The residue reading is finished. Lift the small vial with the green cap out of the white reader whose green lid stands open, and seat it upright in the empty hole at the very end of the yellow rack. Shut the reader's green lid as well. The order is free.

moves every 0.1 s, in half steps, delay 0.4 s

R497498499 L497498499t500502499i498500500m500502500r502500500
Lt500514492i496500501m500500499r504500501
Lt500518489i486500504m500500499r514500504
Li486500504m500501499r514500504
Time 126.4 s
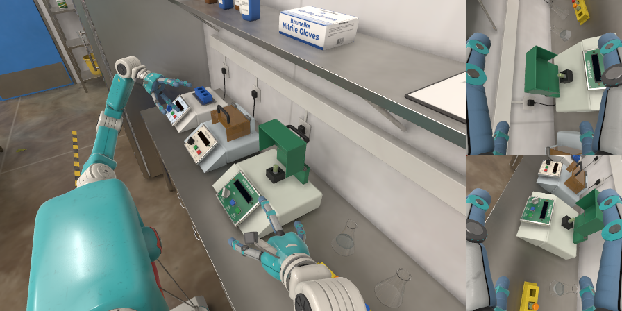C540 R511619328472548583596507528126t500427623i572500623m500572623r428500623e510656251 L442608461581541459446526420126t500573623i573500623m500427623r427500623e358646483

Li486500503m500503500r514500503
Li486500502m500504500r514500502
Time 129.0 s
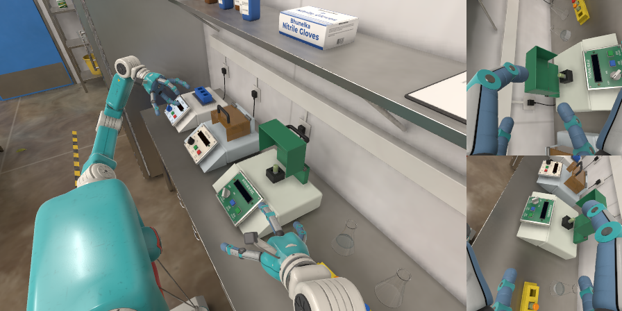C540 R511619328472548583596507528126t500409612i556500628m500570623r444500628e510656251 L442607461581541459446526420126t500591612i530500623m500437623r470500623e357645483

hold
Ri496500499r504500499
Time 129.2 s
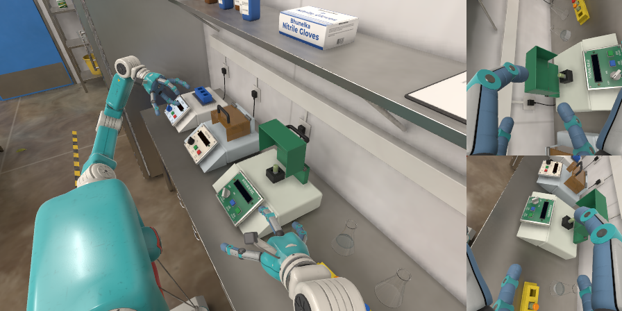C540 R511619328472548583596507528126t500409612i547500628m500567623r453500628e510656251 L442607461581541459446526420126t500591612i530500623m500437623r470500623e357645483

Ri496500498r504500498
Ri496500498r504500498
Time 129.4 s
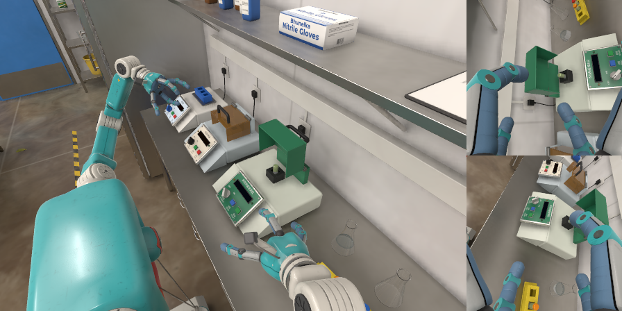C540 R511619328472548583596507528126t500409612i543500628m500564623r457500628e510656251 L442607461581541459446526420126t500591612i530500623m500437623r470500623e357645483

R497496499i496500498r504500498
R497494499t500500501i496500498r504500498
Ri496500498r504500498
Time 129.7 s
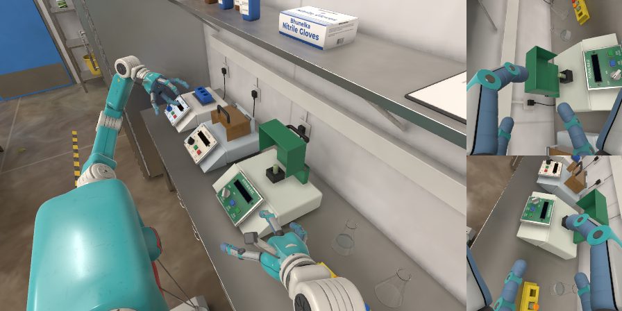C540 R511619328472548583596507528126t500409612i537500627m500562623r463500627e510656251 L442607461581541459446526420126t500591612i530500623m500437623r470500623e357645483

Rt500499500i496500498r504500498
Rt500497498
hold
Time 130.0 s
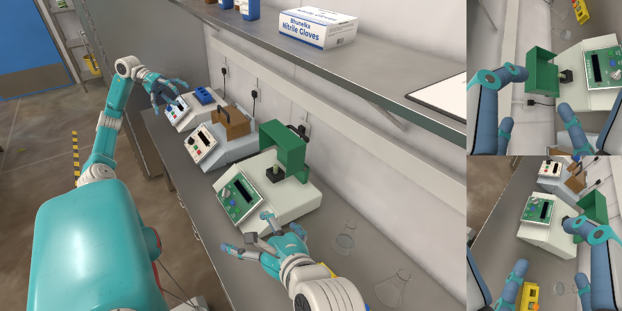C540 R511619328472548583596507528126t500409612i534500625m500562623r466500625e510656251 L442607461581541459446526420126t500591612i530500623m500437623r470500623e357645483

L504502499502500499500
L511508496504500501500
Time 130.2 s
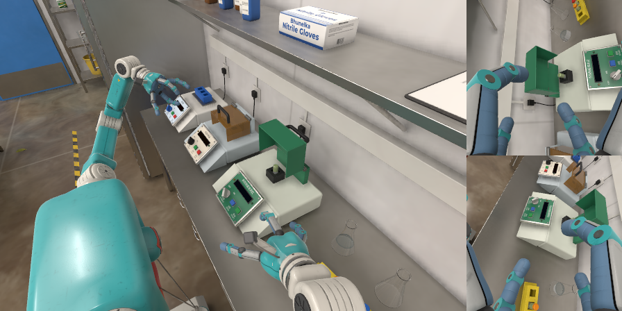C540 R511619328472548583596507528126t500409612i531500624m500562623r469500624e510655251 L442607461581541459446526420126t500591612i530500623m500437623r470500623e357645483

L524522496510502503500
L542538493517504505500
L556550491523504505500
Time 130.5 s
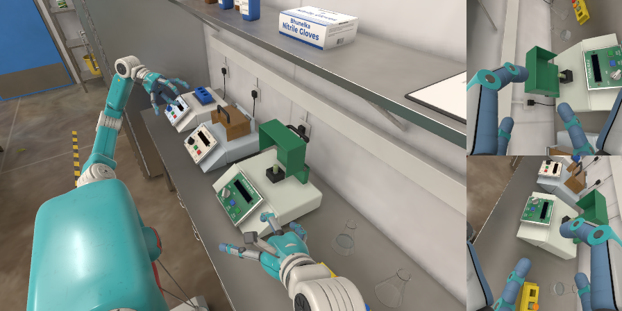C540 R511619328472548583596507528126t500406611i530500623m500562623r470500623e510655251 L442607461581541459446526420126t500591612i530500623m500437623r470500623e357645483

L564558490525504506500
L568562488527504505500
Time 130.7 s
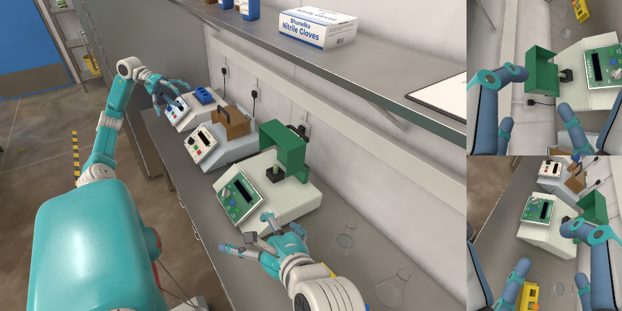C540 R511619328472548583596507528126t500406610i530500623m500562623r470500623e510655251 L443609460581542459446527420126t500591612i530500623m500437623r470500623e358646483

L570564488527504505500
L570564488527504505500
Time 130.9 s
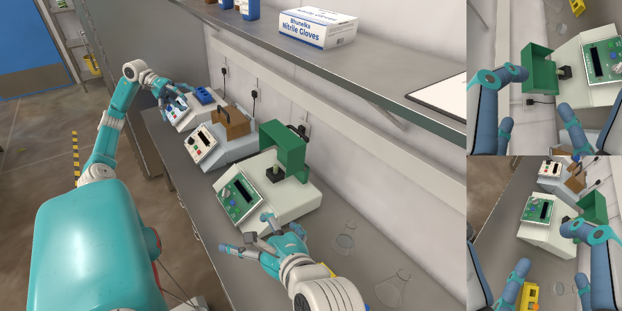C540 R511619328472548583596507528126t500406610i530500623m500562623r470500623e510655251 L449614460580547461444532423126t500591612i530500623m500437623r470500623e360645484

L570564488527504505500
L570564488528504507500
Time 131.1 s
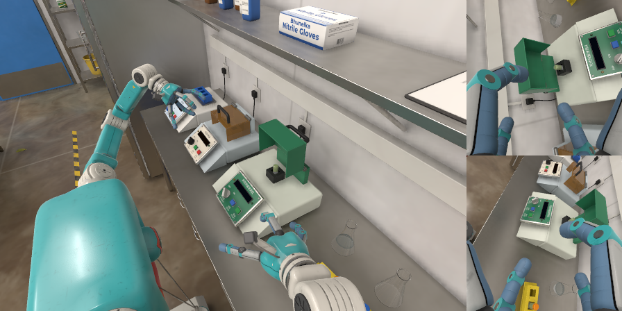C540 R511619328472548583596507528126t500406610i530500623m500562623r470500623e510655251 L457621459578552465442538428126t500591612i530500623m500437623r470500623e364645484

L570564488528504507500
L570564488525504506500
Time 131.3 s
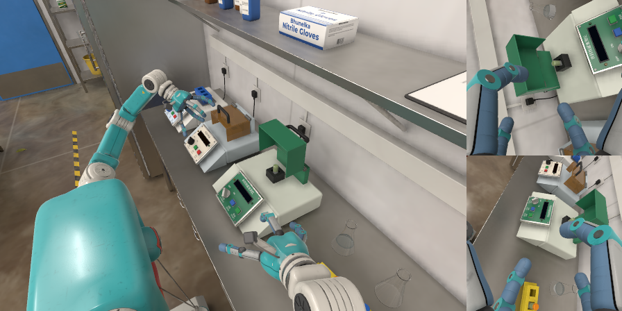C540 R511619328472548583596507528126t500406610i530500623m500562623r470500623e510655251 L463627458577556468441543432126t500591612i530500623m500437623r470500623e369646485

L570564488527504505500
L568564488527504505500
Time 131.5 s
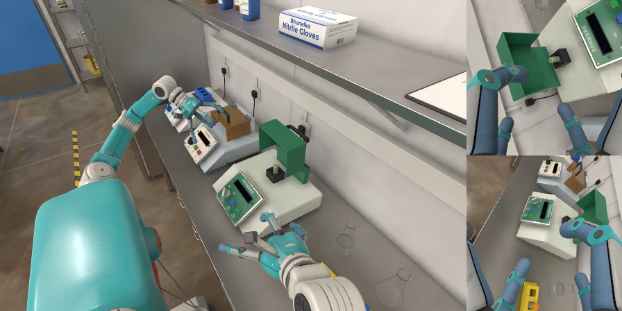C540 R511619328472548583596507528126t500406610i530500623m500562623r470500623e510655251 L472636456574562475438549439126t500591612i530500623m500437623r470500623e376648485

L567564487528504507500
L570562488528502507500
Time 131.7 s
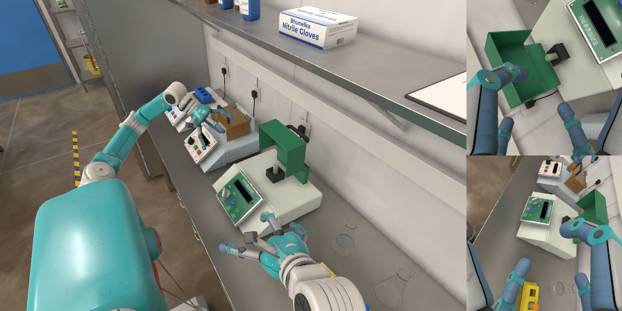C540 R511619328472548583596507528126t500406610i530500623m500562623r470500623e510655251 L478642456573565479436553444126t500591612i530500623m500437623r470500623e383649485

L569562492527504505500
L569560497525504506500
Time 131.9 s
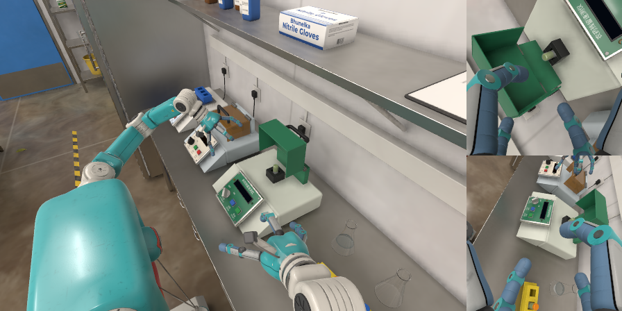C540 R511619328472548583596507528126t500406610i530500623m500562623r470500623e510655251 L488651454570570486434558453126t500591612i530500623m500437623r470500623e390651483

L568556501525504506500
L566552506525504504500
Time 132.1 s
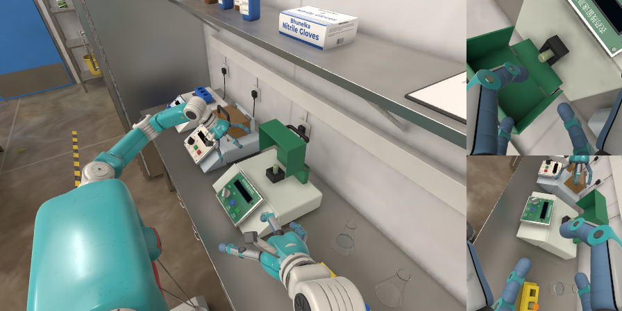C540 R511619328472548583596507528126t500406610i530500623m500562623r470500623e510655251 L494657453569572491432560458126t500591612i530500623m500437623r470500623e397652482

L561546510523504505500
L549536512518502504500
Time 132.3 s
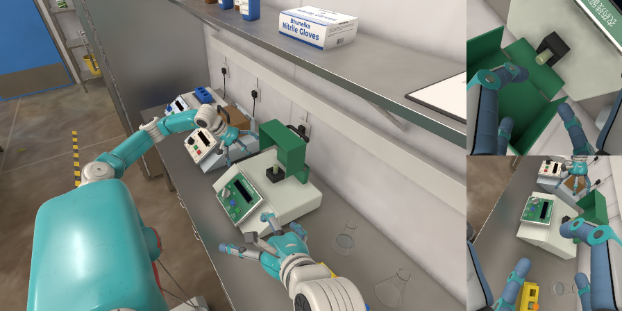C540 R511619328472548583596507528126t500406610i530500623m500562623r470500623e510655251 L504666453566575499429563467126t500591612i530500623m500437623r470500623e404654479

L531522510513502502500
L515510505
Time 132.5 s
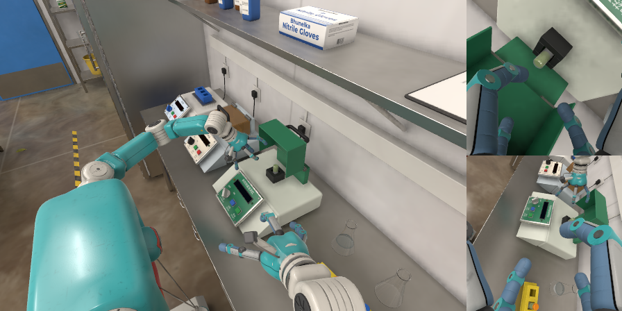C540 R511619328472548583596507528126t500406610i530500623m500562623r470500623e510655251 L512672453565576505427564474126t500591612i530500623m500437623r470500623e411655476

L504500501502500499500
L499496498
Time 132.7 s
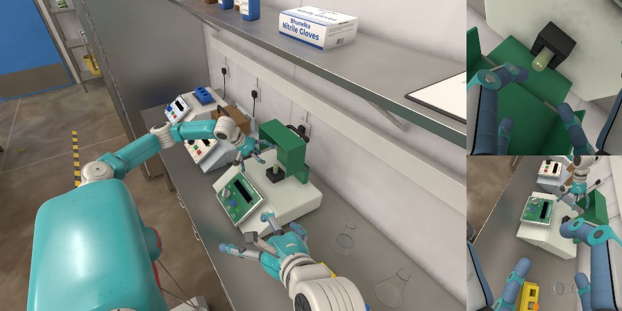C540 R511619328472548583596507528126t500406610i530500623m500562623r470500623e510655251 L518677455563577510426564481126t500591612i530500623m500437623r470500623e417656472

L497496499
hold
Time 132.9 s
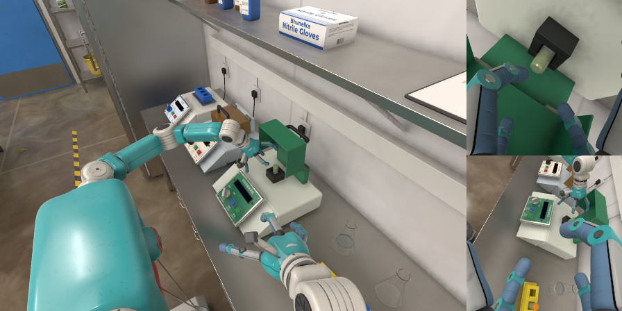C540 R511619328472548583596507528126t500406610i530500623m500562623r470500623e510655251 L521679456563577513425564483126t500591612i530500623m500437623r470500623e420656470

L502500499
L508508499
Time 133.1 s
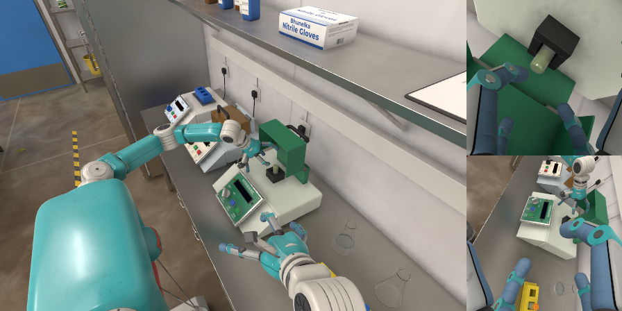C540 R511619328472548583596507528126t500406610i530500623m500562623r470500623e510655251 L522680456563576513425564484126t500591612i530500623m500437623r470500623e420657470

L518518498
L531530497
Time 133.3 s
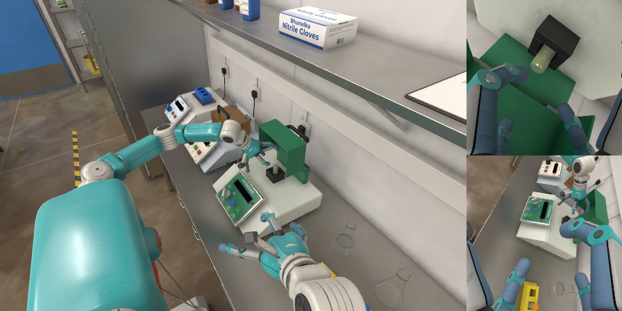C540 R511619328472548583596507528126t500406610i530500623m500562623r470500623e510655251 L522680456563576513425564484126t500591612i530500623m500437623r470500623e420656470

L535534498
L533534499
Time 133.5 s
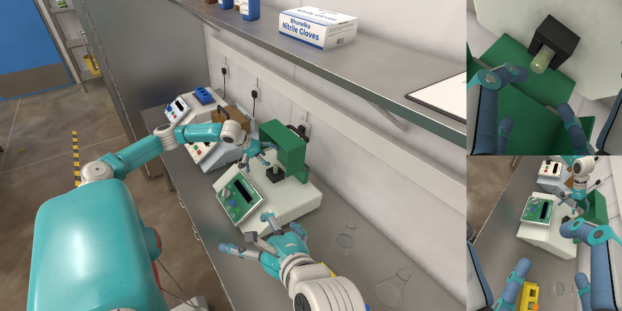C540 R511619328472548583596507528126t500406610i530500623m500562623r470500623e510656251 L522680456563576513425564484126t500591612i530500623m500437623r470500623e421657470

L526526501
L517520500
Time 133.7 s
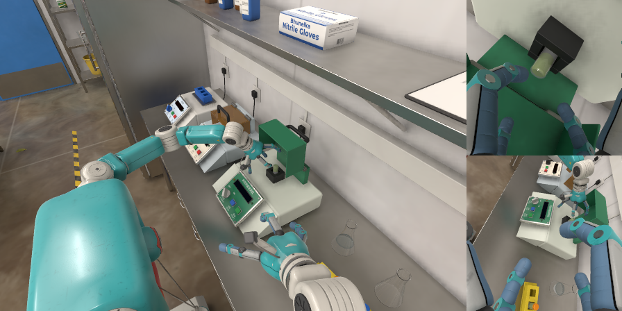C540 R511619328472548583596507528126t500406610i530500623m500562623r470500623e510656251 L525683456563576513425564484126t500591612i530500623m500437623r470500623e422657469

L509510501
L502502499501498502500
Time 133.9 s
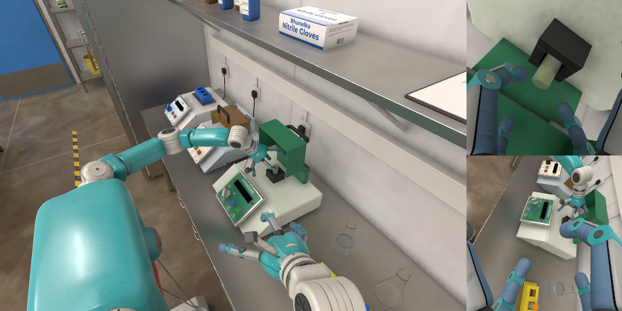C540 R511619328472548583596507528126t500406610i530500623m500562623r470500623e510656251 L528686456563577513425564484126t500591612i530500623m500437623r470500623e425659466

hold
L497496499500500500500
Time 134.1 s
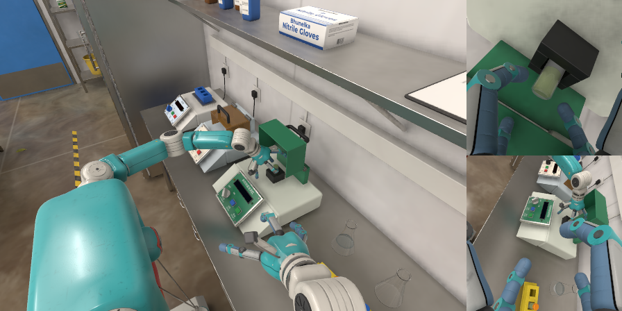C540 R511619328472548583596507528126t500406610i530500623m500562623r470500623e510656251 L532690456563577513425564484126t500591612i530500623m500437623r470500623e427660464

hold
Lt500501500i494500501r506500501
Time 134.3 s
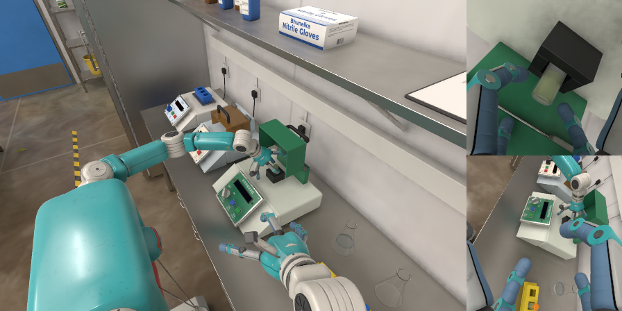C540 R511619328472548583596507528126t500406610i530500623m500562623r470500623e510656251 L533691456563577514425564484126t500591612i530500623m500437623r470500623e428661463

hold
Lt500501500i494500501r506500501
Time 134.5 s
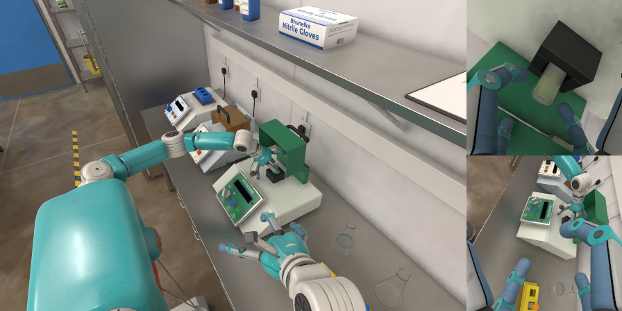C540 R511619328472548583596507528126t500406610i530500623m500562623r470500623e510655251 L533691456562577514425564483126t500591612i530500623m500437623r470500623e429661462

Lt500503499i494500501r506500501
Li493500500r507500500
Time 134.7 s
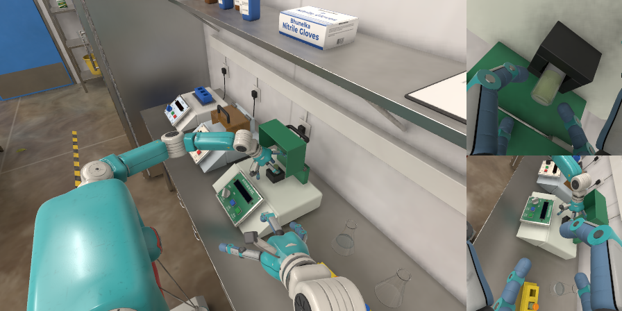C540 R511619328472548583596507528126t500406610i530500623m500562623r470500623e510655251 L533691456562577514425564483126t500591612i530500623m500437623r470500623e428661462

Li492500499r508500499
Li491500498r509500498
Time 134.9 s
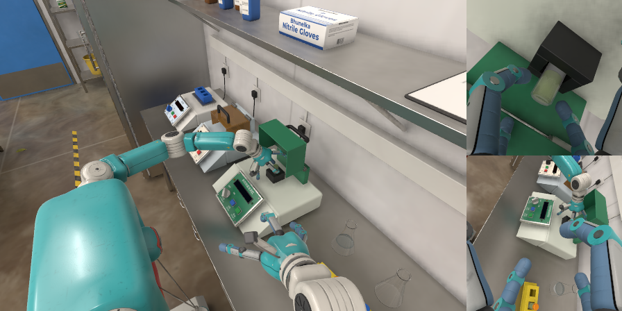C540 R511619328472548583596507528126t500406610i530500623m500562623r470500623e510656251 L533691456562577514425564483126t500592611i527500624m500437623r473500624e428661462

hold
Li495500499r505500499
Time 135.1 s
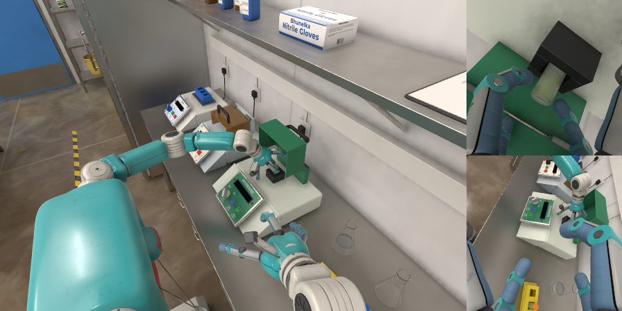C540 R511619328472548583596507528126t500406610i530500623m500562623r470500623e510656251 L533691456562577514425564483126t500594611i524500625m500437623r476500625e428661462

Li492500498r508500498
Li490500497r510500497
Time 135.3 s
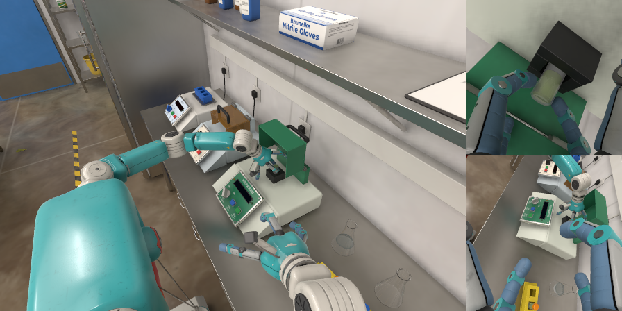C540 R511619328472548583596507528126t500406610i530500623m500562623r470500623e510656251 L533691456562577514425564483126t500595610i519500624m500437623r481500624e428661463

Li489500496r511500496
Li487500494r512500494
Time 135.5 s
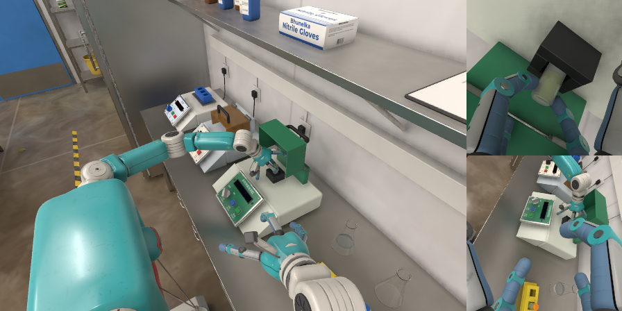C540 R511619328472548583596507528126t500406610i530500623m500562623r470500623e510656251 L533691456562577514425564483126t500595610i517500624m500437623r483500624e428661463

R499500503 L498490501r513500494
R500502506503502503500 L498478501
R503504514505504507500 L499464498
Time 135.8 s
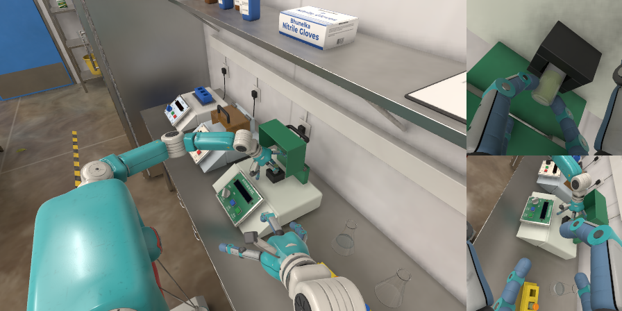C540 R511619328472548583596507528126t500406610i530500623m500562623r470500623e510656251 L533691456562577514425564483126t500595610i516500625m500437623r484500625e428661463

R505508520506504511500 L499450498
R508512527508504512500 L489446493e497486503
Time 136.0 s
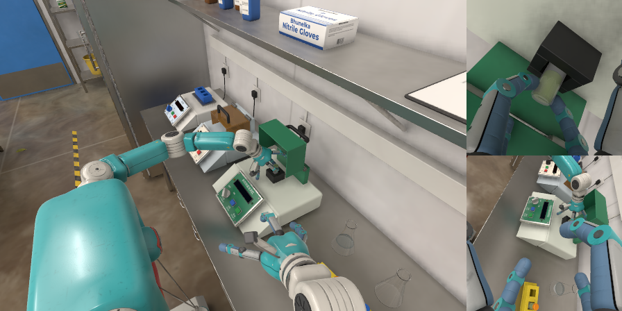C540 R511619328472548583596507528126t500406610i530500623m500562623r470500623e510656251 L533691456562577514425564483126t500595610i516500625m500437623r484500625e428661463

R510516535510506516500 L469456485e485490516
R510518539510508517500 L448468472e470496528
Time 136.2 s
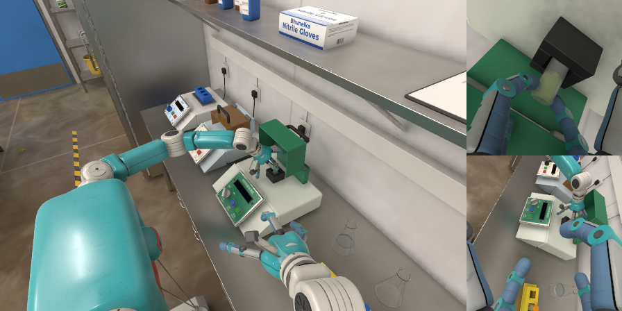C540 R511620329472547584596509528126t500406610i530500623m500562623r470500623e510656251 L533689456562577514425564483126t500595610i516500625m500437623r484500625e428660463

R511520543513510519500 L426476460
R512520545514510521500 L420476450493498498500
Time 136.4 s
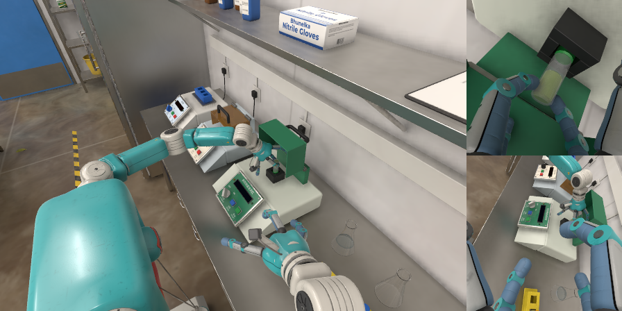C540 R512621332471543585596512526126t500406610i530500623m500562623r470500623e510658252 L533683456562577514425564483126t500595610i516500625m500437623r484500625e429657462

R512522547514508521500 L431464444483496493500
R512522547514508521500 L453452445476494492500
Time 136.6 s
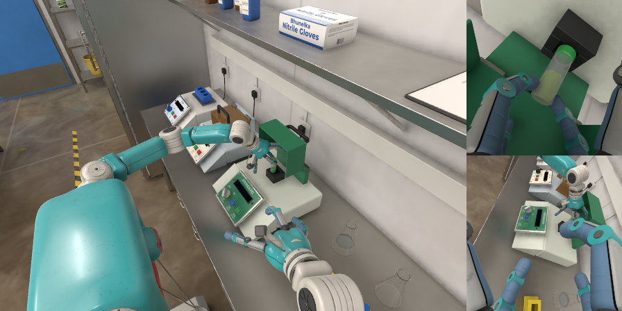C540 R513623336471538588595517525126t500406610i530500623m500562623r470500623e511661253 L529679454562577514425564483126t500595610i516500625m500437623r484500625e428656464

R514520546514510521500 L476444449471494489500
R514522544514510521500 L495440455466492489500
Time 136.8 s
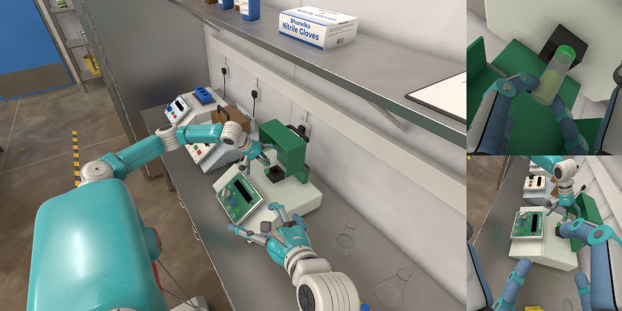C540 R515625341471532590595523522126t500406610i530500623m500562623r470500623e510665255 L520677449563577514425564483126t500595610i516500625m500437623r484500625e423656468

R512522547514510521500 L503440461466492489500
R512522547514508521500 L506442462466492489500
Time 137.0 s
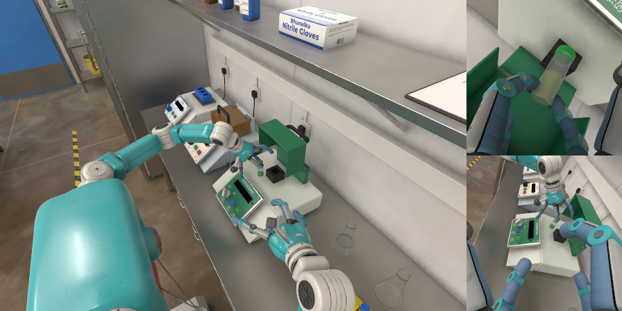C540 R516627345472527592594528521126t500406610i530500623m500562623r470500623e510670257 L515674444564576510427565479126t500595610i516500625m500437623r484500625e419656471

R512520547514508521500 L505442460466492487500
R512520547512510521500 L503442461467492486500
